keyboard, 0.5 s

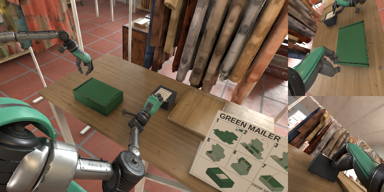R 125 634 697, 52 43 74, 24 -90 35, 2, tips 15 36 125, 24 52 126, 7 53 126, -10 40 66, -22 39 60. L -307 573 830, -14 99 0, -99 -14 -3, 14, tips 15 -32 124, 24 -61 125, 6 -61 125, -10 -40 66, -21 -39 59. Base. Camera 714, 5 66 75, 100 -7 0

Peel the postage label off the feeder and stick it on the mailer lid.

R> x1 thumb 2 11 -4 index -2 -5 -2 middle -1 -8 -3 ring 0 0 -5 little 1 0 -4 L> x1
